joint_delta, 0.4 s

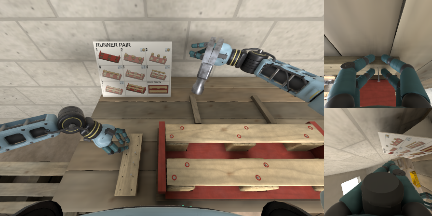R joints 90 54 -94 77 8 41 -80, 643 -147 262, 44 90 2, -28 16 -95, 0, tips 19 21 128, 19 30 141, -19 15 141, -19 -10 139. L joints 87 81 -107 135 -85 54 48, 329 168 0, 0 -48 -88, 100 0 0, 12, tips 19 14 131, 19 -14 131, -19 -14 131, -19 14 131. Torso joints 607. Base. Head 0 50. Camera 131 0 489, 63 0 -77, 0 -100 0

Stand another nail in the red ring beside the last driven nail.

R514501487503495498534500t500532467i500441479m500487497 L500501500500500500500488t500492500i500506500m500508500r500490500 B500500500 E500500
